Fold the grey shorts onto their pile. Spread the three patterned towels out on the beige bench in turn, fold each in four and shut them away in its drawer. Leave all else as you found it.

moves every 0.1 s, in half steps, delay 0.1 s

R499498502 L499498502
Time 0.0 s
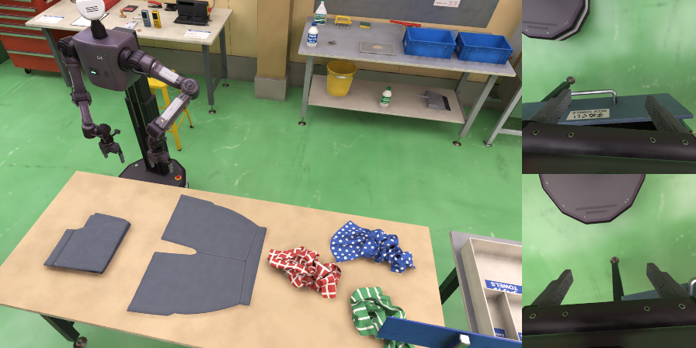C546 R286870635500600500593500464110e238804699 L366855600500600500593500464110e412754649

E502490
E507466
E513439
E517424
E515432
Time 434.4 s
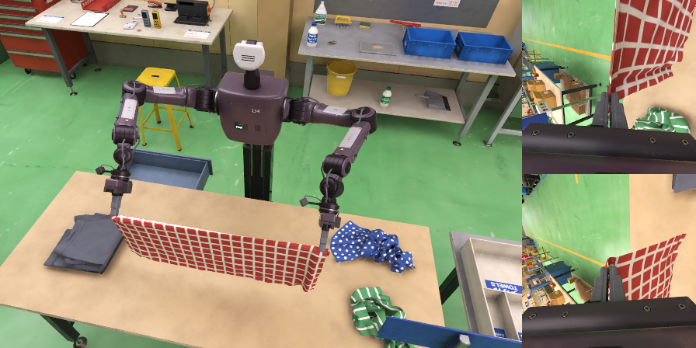C546 R370759445486567427514575565002e369711571 L555760407484567427514574565003e604709524

hold
hold
hold
hold
hold
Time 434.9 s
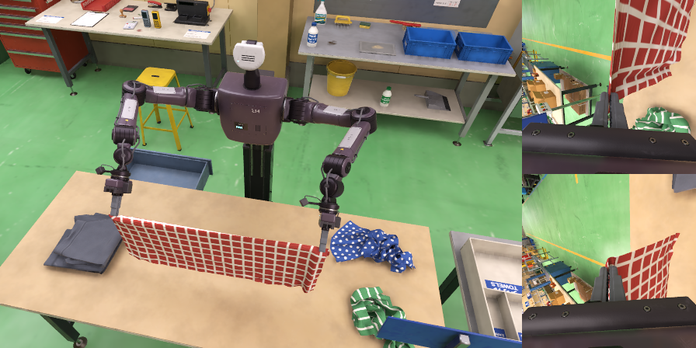C546 R370759445486567427514575565002e369711571 L555760407484567427514574565003e604709524

hold
hold
hold
hold
hold
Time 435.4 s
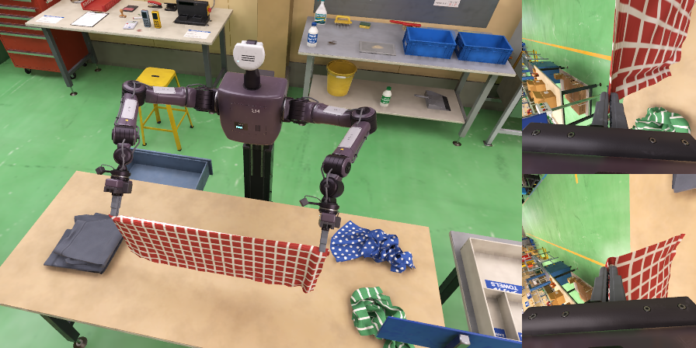C546 R370759445486567427514575565002e369711571 L555760407484567427514574565003e604709524

hold
hold
hold
hold
hold
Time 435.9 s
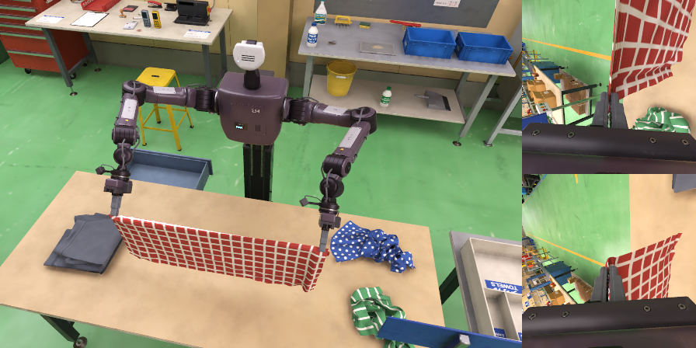C546 R370759445486567427514575565002e369711571 L555760407484567427514574565003e604709524

hold
hold
hold
hold
hold
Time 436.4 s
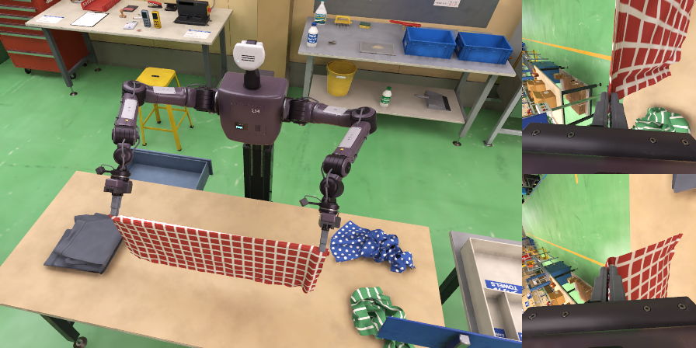C546 R370759445486567427514575565002e369711571 L555760407484567427514574565003e604709524

hold
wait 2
R496524499502500502500 L501522496502496500500
R496548491504500501500 L498546490504496501500
R496558491504502499500 L498556490506496501500
R497556496506502499500 L499556496504496501500
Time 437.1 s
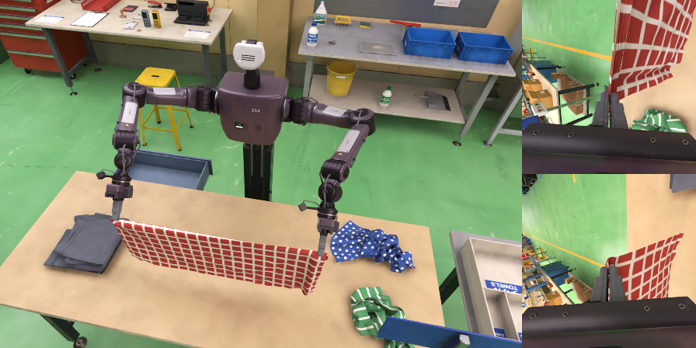C546 R370766443486568428513573567002e370712569 L554766406485568429512573567003e602710521

R500552510506502501500 L502552510506496501500
R503548522508502500500 L504550522508498500500
R503548534508500498500 L507550533508498498500
R504550540510500498500 L510548539508498498500
R507550545510502498500 L513550544510500498500
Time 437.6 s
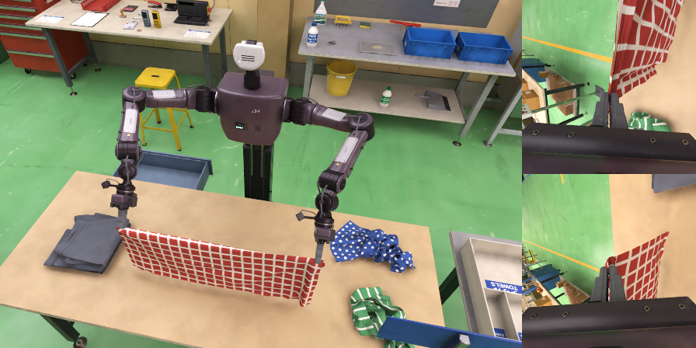C546 R370781447487573433514568572002e369716567 L554781409486573433511568572003e602714519

R508548549510502498500 L514550548510500498500
R509548551510500498500 L514548550510500498500
R507548552510500498500 L513548551510500498500
R507550554510500498500 L513550551510498498500e512524508
R509552553510500500500 L513550551510498498500e515530511
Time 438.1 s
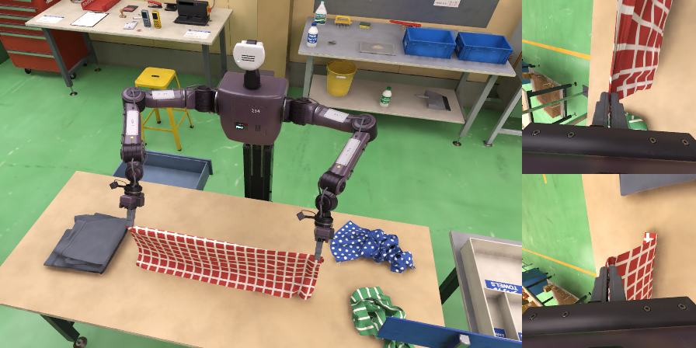C546 R373795459488579440516562577002e367720572 L556795422487579440513562578003e606718523

R509552553510502500500e493526516 L513550552510500498500
R509550555510502498500 L515550554509500496500
R508552560510500498500 L514552558509500496500
R509550562508500498500 L515550560510498498500
R511550561508500498500 L515550560510498498500
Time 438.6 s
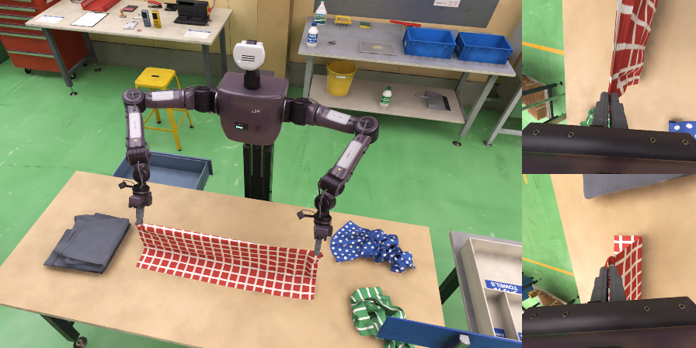C546 R376811474490584447517554583002e364727580 L560811437489584448514553583003e612725529

R511548561510500498500 L515548560508500498500e514522518
R511546561510502498500 L515546560508500498500e514522520
R511544561510502500500 L514544558510500498500
R510540559508500500500 L514540556508500498500
R510538557506500499500 L514538556
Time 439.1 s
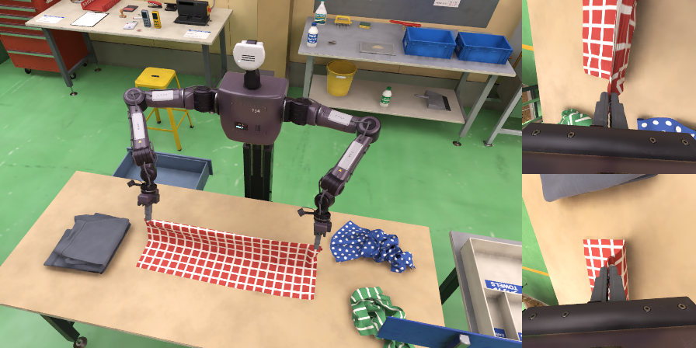C546 R379823490491588454517547587002e363730587 L563823452490588454514547587003e616730535

R510538557 L514538556504498497500
R510536557504500499500 L514536556504498497500
R509536555 L513534554504500499500
R509534555504500499500 L511534555504500499500
R510532557504502499500 L514532556504500499500
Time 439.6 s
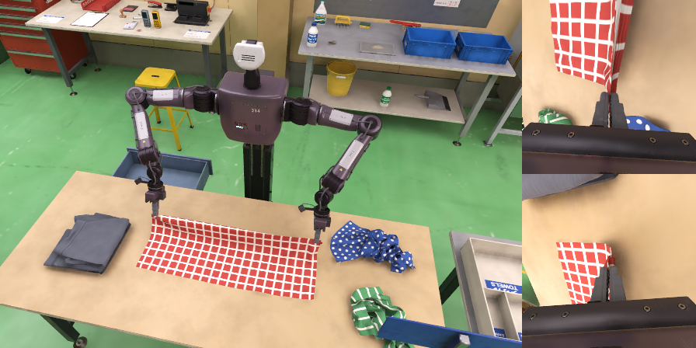C546 R382834504492590457518544588002e363733595 L566834467491590457515544589003e619733543

R510530559504502501500 L514530556504500499500
R510530559504500501500 L514530558504500499500
R511530561 L513530561
R511528565 L513528563
R511524563 L515524562e509498535
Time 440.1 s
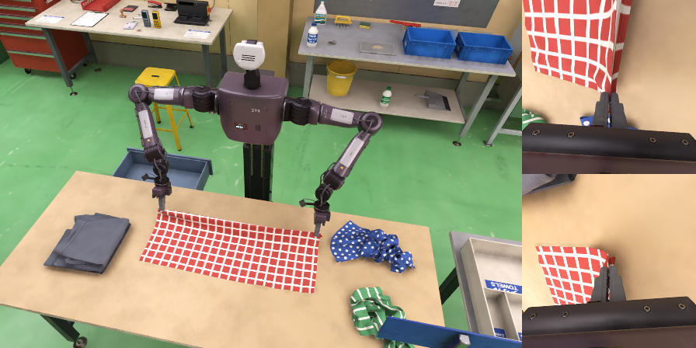C546 R385842520492591459518541589002e364735605 L569842482491591460515541590003e622735553

R509516553 L513516552e507494525
R506512540498502500500 L510512539e506494517
R505510534e501494516 L509510533498498498500e505494513
R505508532e501494504 L508508531e502488510
R505506525 L507506523498500500500e502490502
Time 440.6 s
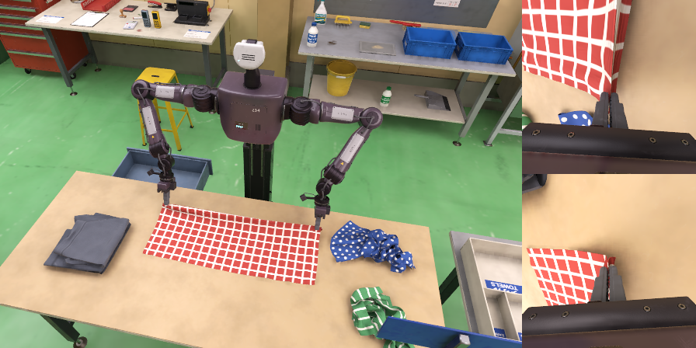C546 R387846530492591459518542589002e366734611 L571846492492591459515542590003e623733558

hold
hold
R498498502
hold
hold
